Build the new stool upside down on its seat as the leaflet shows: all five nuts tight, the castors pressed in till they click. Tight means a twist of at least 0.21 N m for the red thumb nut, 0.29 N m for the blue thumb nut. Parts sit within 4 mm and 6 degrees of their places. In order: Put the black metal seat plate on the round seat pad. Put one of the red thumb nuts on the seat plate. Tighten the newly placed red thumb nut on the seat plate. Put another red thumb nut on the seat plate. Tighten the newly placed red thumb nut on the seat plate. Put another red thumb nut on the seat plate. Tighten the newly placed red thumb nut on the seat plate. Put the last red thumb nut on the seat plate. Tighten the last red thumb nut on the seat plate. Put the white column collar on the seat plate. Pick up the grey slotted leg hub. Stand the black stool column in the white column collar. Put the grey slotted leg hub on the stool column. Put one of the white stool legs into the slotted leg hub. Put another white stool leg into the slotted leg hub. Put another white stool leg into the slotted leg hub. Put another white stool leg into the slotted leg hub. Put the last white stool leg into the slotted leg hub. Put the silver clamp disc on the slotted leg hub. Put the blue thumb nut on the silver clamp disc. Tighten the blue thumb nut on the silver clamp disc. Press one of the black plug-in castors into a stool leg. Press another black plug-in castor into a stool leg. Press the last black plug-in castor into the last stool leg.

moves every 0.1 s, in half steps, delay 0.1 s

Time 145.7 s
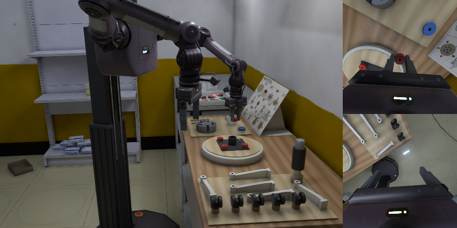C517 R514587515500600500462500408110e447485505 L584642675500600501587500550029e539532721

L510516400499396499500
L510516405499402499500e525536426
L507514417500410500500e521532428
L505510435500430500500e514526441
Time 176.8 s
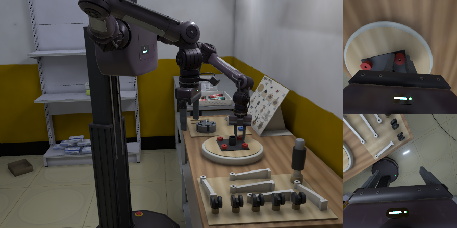C517 R514587515500600500462500408110e447485505 L583656645499600500593501464028e544551697

L500498500499616499500
L500498500499616499500e516472487
L500498500499616499500
L500498500497616500500
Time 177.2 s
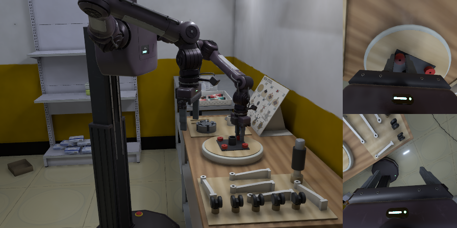C517 R514587515500600500462500408110e447485505 L583656645500600501531501405028e547546696

L500498500497616500500
L500498500497614500500
L500498500497614500500
L500498500499612501500
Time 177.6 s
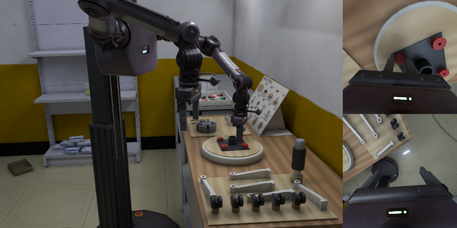C517 R514587515500600500462500408110e447485505 L583656645500600501446500416028e549541694

L500498500499600501500
L500498500499586501500
L500498500499572501500
L500498500500564500500
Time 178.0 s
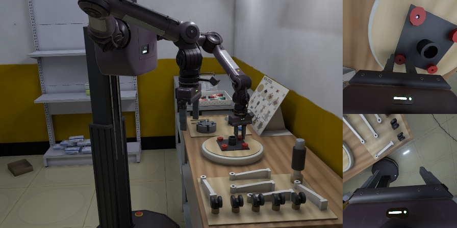C517 R514587515500600500462500408110e447485505 L583656645500600500403500476028e551536691

L500498500500556500500e508484480
L499498501500546500500
L500498503500530500500
L500498503500518500500
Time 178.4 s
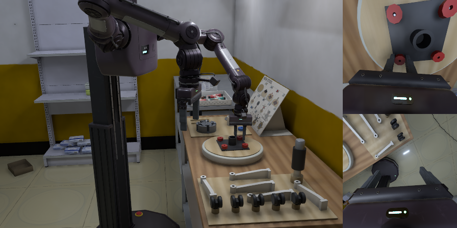C517 R514587515500600500462500408110e447485505 L583656645500600500401500515029e553533689

L500498503500512500500
L500498503500508500500
L501498501500508500500
L501498501500508500500
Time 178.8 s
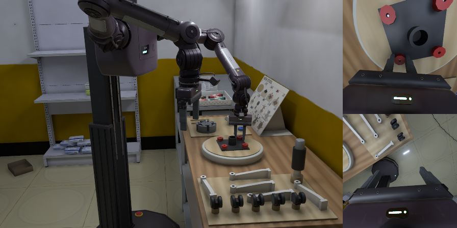C517 R514587515500600500462500408110e447485505 L583656645499600500403499525029e553532688

hold
hold
L501496504499520499500
L501496504499538499500
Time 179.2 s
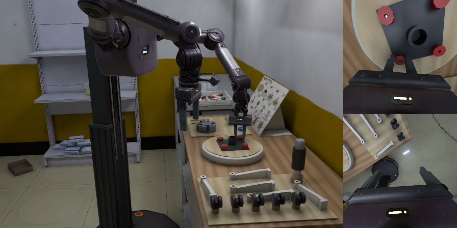C517 R514587515500600500462500408110e447485505 L583656645499600500404499528029e553532688

L501496504500538497500
L501496501500530497500
L501496501500516500500
L500496500
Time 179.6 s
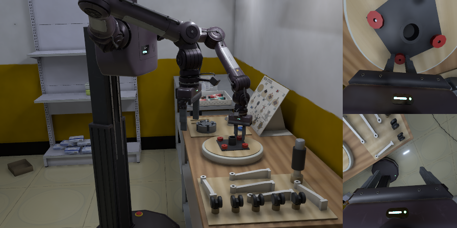C517 R514587515500600500462500408110e447485505 L583656646500600500414500551027e554530687

hold
hold
hold
L500496500501504499513
hold
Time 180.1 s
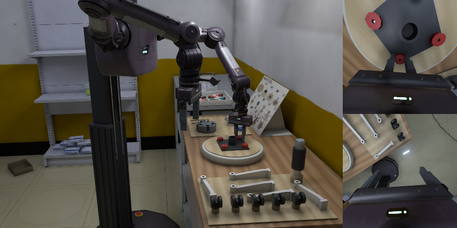C517 R514587515500600500462500408110e447485505 L583656646500600500415500553027e554530687

hold
hold
hold
hold
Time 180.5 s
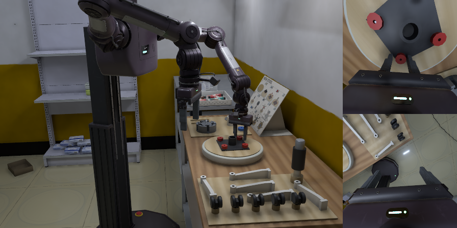C517 R514587515500600500462500408110e447485505 L584655645500600500416500554040e554530687

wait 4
L497500503
hold
hold
L497498503
hold
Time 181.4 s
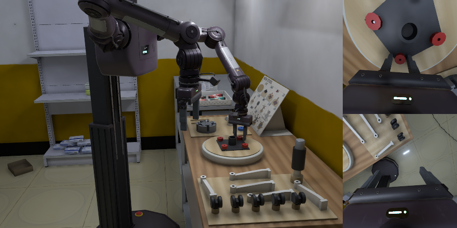C517 R514587515500600500462500408110e447485505 L583656645500600500416500554040e554530687

L499498501499492499500
L499498501499456499500
L499498501499418501500
L499498501499400501500
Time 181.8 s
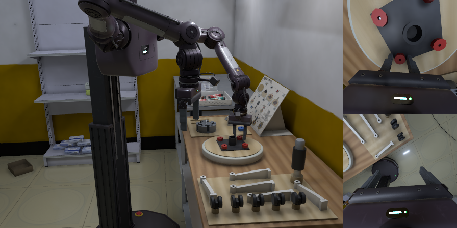C517 R514587515500600500462500408110e447485505 L583655646501600500406501533040e553531688

L499500501500406500460
L497500503500442500500
L497498500500480500500
hold
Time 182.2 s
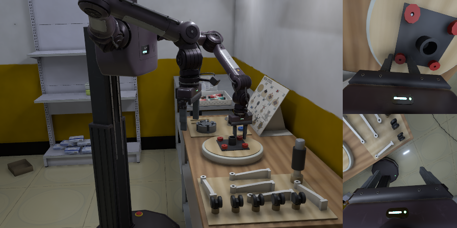C517 R514587515500600500462500408110e447485505 L583656646500600500402500479040e552535692

hold
hold
hold
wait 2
L499498501500520500500
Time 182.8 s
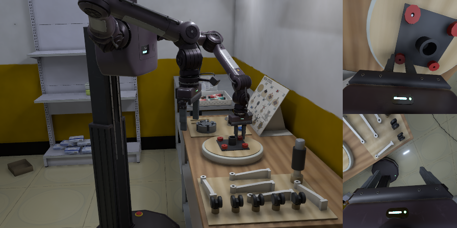C517 R514587515500600500462500408110e447485505 L583655645500600500402500478027e552536692

L499498501500536500500
L499498501500540500500
L499498501500536500500
L499498501500524500500
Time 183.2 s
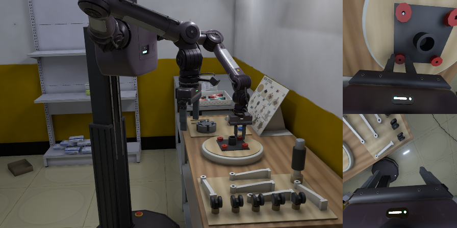C517 R514587515500600500462500408110e447485505 L583655645500600500400500498027e552534691

hold
hold
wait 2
L501498501
hold
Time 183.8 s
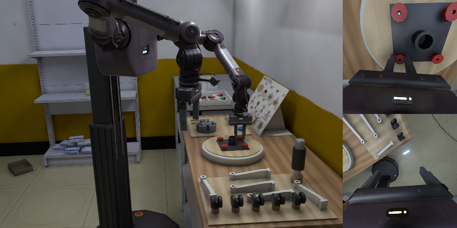C517 R514587515500600500462500408110e447485505 L583655645500600500400500504027e552534690

hold
L499498501500500500500
hold
hold
hold
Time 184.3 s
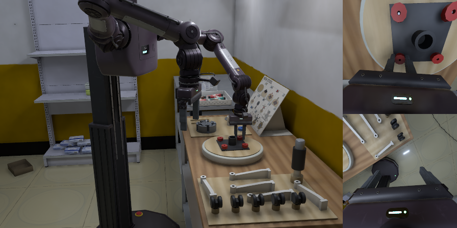C517 R514587515500600500462500408110e447485505 L583655645500600500400500504027e552534690

L499498501500500500517
hold
hold
hold
hold
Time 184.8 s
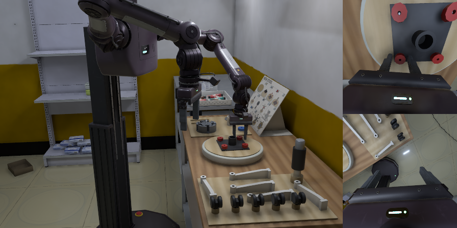C517 R514587515500600500462500408110e447485505 L583655645500600500400500504044e552534690

hold
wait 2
L500472506499504499531
L501448516
L504444552501496499500
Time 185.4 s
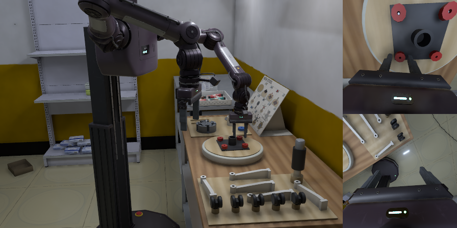C517 R514587515500600500462500408110e447485505 L584651646500600499400500506044e552532692

L503454593501488501500
L505470617500484500500
L505486626500482500500
L505496629500482500500
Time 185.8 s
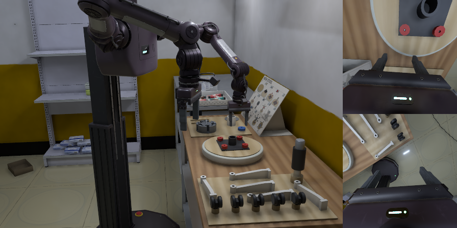C517 R514587515500600500462500408110e447485505 L585643667501600500400501496075e548525708

L506502624500482500500
L506506624500482500500
L506510627500482500500
L505512629500482500500
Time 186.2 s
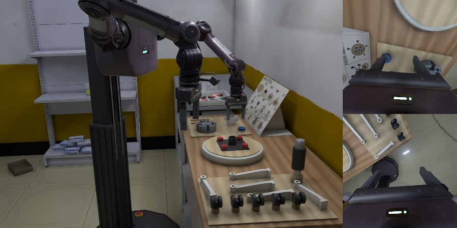C517 R514587515500600500462500408110e447485505 L586644695500600500402500482075e540524722

L505512623500484500500
L505514617500484500500
L505514606501484499500
L503510582501488499500
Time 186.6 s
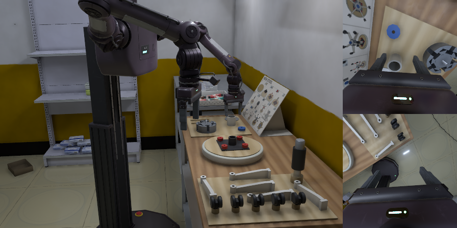C517 R514587515500600500462500408110e447485505 L588648722500600500405500470075e534525729

L502506555500492500500
L500502528
hold
L499496499501500499500
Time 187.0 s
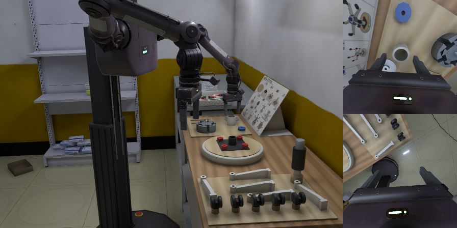C517 R514587515500600500462500408110e447485505 L589649732500600499406500465075e533527729

hold
hold
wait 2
L497498497
L496498496
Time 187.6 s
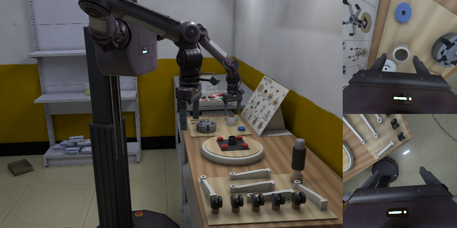C517 R514587515500600500462500408110e447485505 L589649732501600500406500465075e533527729

hold
hold
hold
L494516500
L493534499
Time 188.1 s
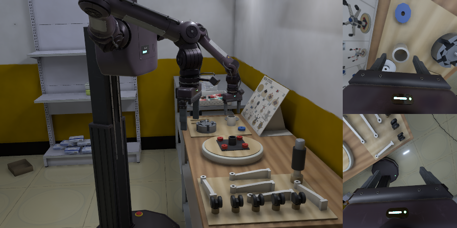C517 R514587515500600500462500408110e447485505 L588649732500600500406500465075e533527729

L494542497
L496540499500500500500
L497532500
L497522500
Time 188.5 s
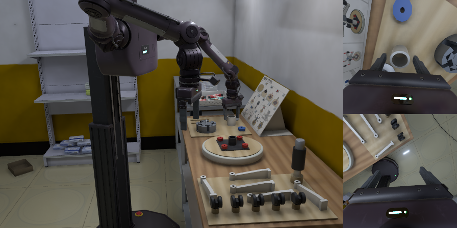C517 R514587515500600500462500408110e447485505 L588658732500600500406500465075e535532725

hold
L497500497
hold
L497498500500500500460
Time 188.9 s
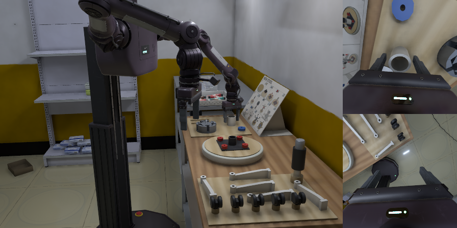C517 R514587515500600500462500408110e447485505 L588661732500600500406500465075e536535723

L497498500500500500460
L497498500500500500460
hold
L497498500500500500460
L497498500500500500460
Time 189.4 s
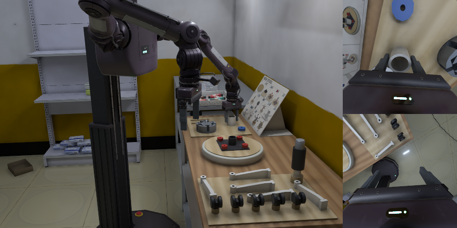C517 R514587515500600500462500408110e447485505 L588661732500600500406500465053e536535723

L497498500500500500490
L497498500500500500490
L499498499500500500490
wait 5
L497472500
L497446497
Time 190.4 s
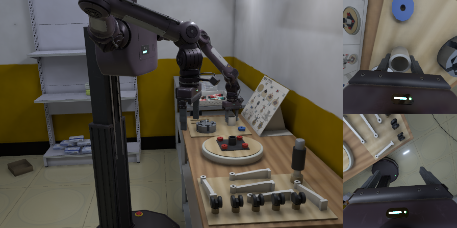C517 R514587515500600500462500408110e447485505 L588661732500600500406500465052e536535723

L496430487500502500500
L490428470
L483436435500504500500
L478446402500506500500
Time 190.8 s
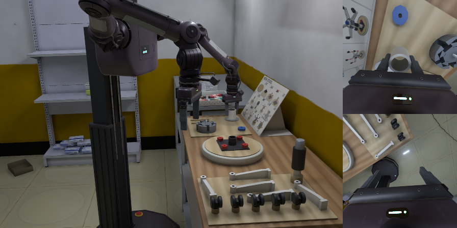C517 R514587515500600500462500408110e447485505 L587648729500600500406500466052e532526730

L474460384501508501500
L474472378501508501500
L474480376500508500500
L471486376499508501500
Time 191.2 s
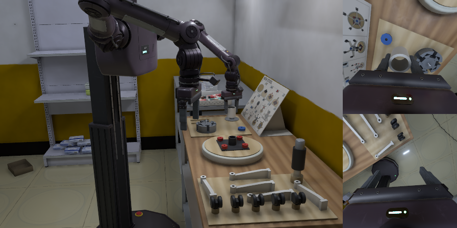C517 R514587515500600500462500408110e447485505 L582639705500600501404500471052e531522732

L471490376499508501500e541502456
L471494378500510500500e548504443
L473496377500510500500e549504436
L471500376500508500500
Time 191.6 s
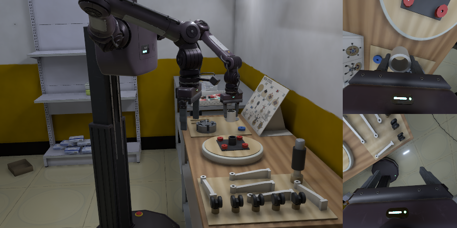C517 R514587515500600500462500408110e447485505 L577637678500600500403500478052e539522723

L473500383500508500500
L476500394497508500500
L480502418497506500500
L486502446
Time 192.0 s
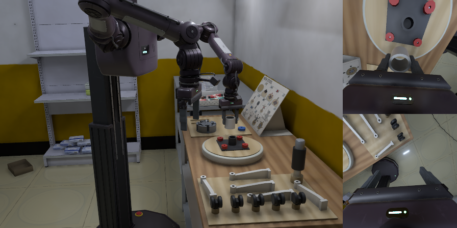C517 R514587515500600500462500408110e447485505 L571637651500600500401500484052e548525708

L493500473
L497498494
hold
hold
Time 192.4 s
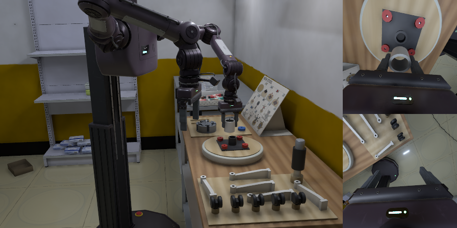C517 R514587515500600500462500408110e447485505 L570638644500600500401500485052e550527703

hold
hold
L500500503
hold
hold
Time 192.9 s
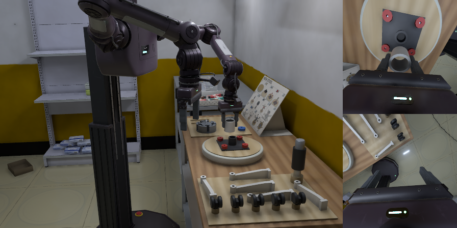C517 R514587515500600500462500408110e447485505 L570638644500600500401500485052e550527703

hold
L500500483
L503502463
L505504452
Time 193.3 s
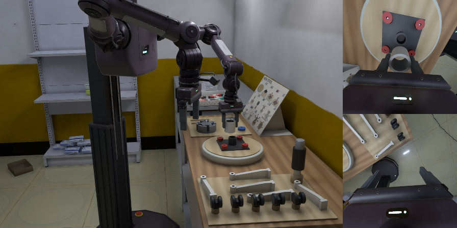C517 R514587515500600500462500408110e447485505 L570638642500600500401500485052e550527702

L505504449
L503508463
L500510483
L500508497
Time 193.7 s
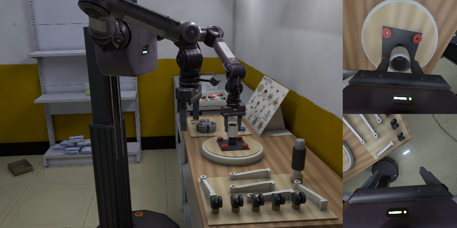C517 R514587515500600500462500408110e447485505 L572640632499600500401499485052e553529692

L499502501
hold
hold
hold
L500502500
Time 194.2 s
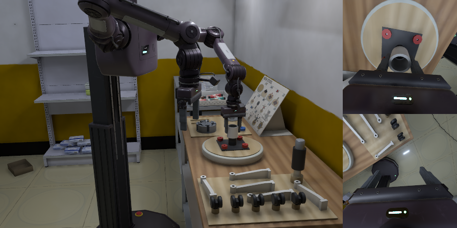C517 R514587515500600500462500408110e447485505 L572641632500600500401500485052e553530691

L500506500501502499500
L499508501
L499508501500500500500
L497508503
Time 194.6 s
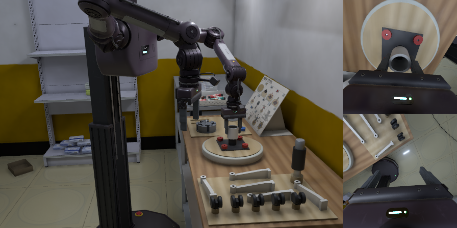C517 R514587515500600500462500408110e447485505 L572642632500600500401500486052e553531690

L497510503
L499510501
L499510501
L499508501
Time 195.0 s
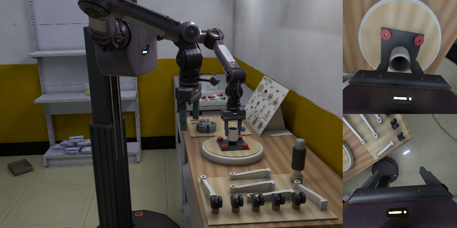C517 R514587515500600500462500408110e447485505 L572645632500600500401500486052e553532690

L499508501
L499510501
L499510501
L499508501
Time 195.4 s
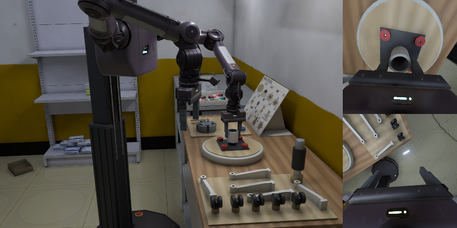C517 R514587515500600500462500408110e447485505 L572647632500600500401500486052e553533689

L499508501
L497510503
L497510503
L499510501
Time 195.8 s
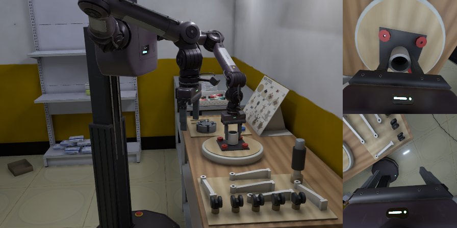C517 R514587515500600500462500408110e447485505 L572649632500600500401500485052e552535688

L500508500
L499504501
hold
hold
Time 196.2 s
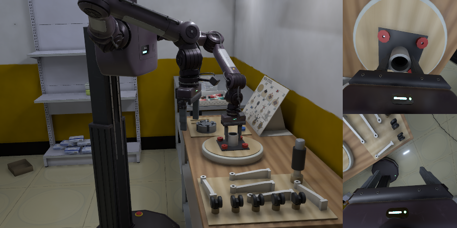C517 R514587515500600500462500408110e447485505 L572651632500600500401500486052e552536687

L497502503500500500517
hold
hold
hold
hold
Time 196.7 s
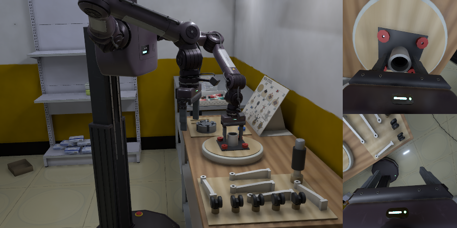C517 R514587515500600500462500408110e447486505 L572651632500600500401500486069e552536688

hold
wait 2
L499474501
L499450504500500500461
L494434520500498500500
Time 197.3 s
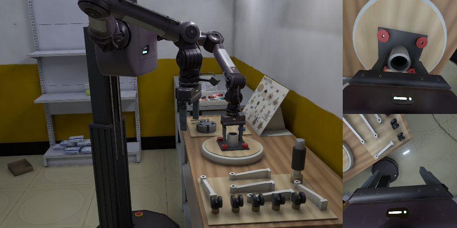C517 R514587515500600500462500408110e447485505 L572649632500600500401500486069e552535688

L486434542
L478450574500494500500e486462571
L471472601500492500500
L466492613500492500500
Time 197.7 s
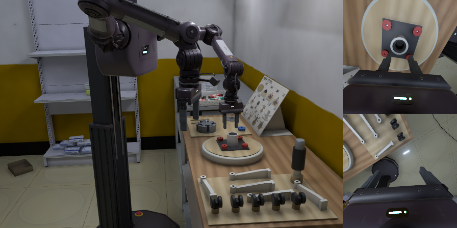C517 R514587515500600500462500408110e447485505 L569636641500600500401500483041e551526701

L464502613501492501500
L465510612501492501500
L466514610500492500500
L466518610500492500500
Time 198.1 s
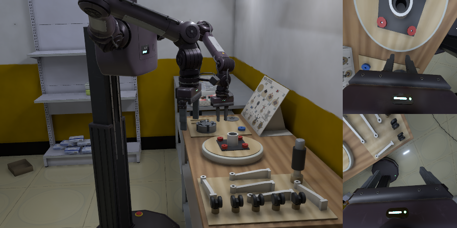C517 R514587515500600500462500408110e447485505 L562636666500600500403500477030e540524722

L465520612500492500500
L464522610500492500500
L465522606500492500500
L468524601500492500500
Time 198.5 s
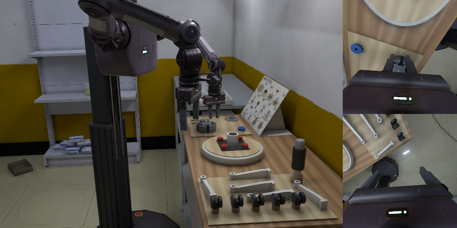C517 R514587515500600500462500408110e447485505 L554641690500600500404500471030e524522738

L472522591500492500500
L479516569
L486510545500496500500
L492504523
